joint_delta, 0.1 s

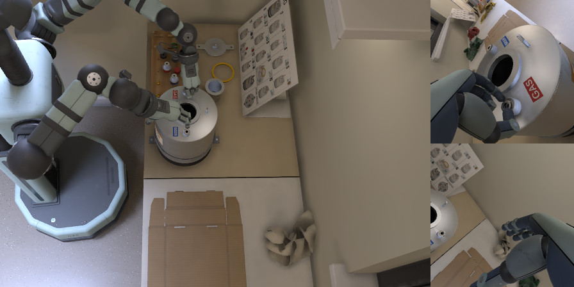R joints 170 30 52 90 76 -36 -38, 453 -216 1227, 0 0 -100, 100 0 0, 81, tips 13 -10 103, 18 89 104, 3 90 105, -11 90 102. L joints 123 17 61 76 34 -44 -90, 539 1 997, 0 1 -100, -9 100 1, 6, tips 14 -26 90, 15 -53 92, 6 -36 62, -8 -34 55. Torso joints 654. Base. Camera 413 -730 2264, 14 38 -91, 99 -14 9

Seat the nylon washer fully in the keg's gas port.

L499496498494500493497496t500498500i500502500m500500500r500500500 B500500500
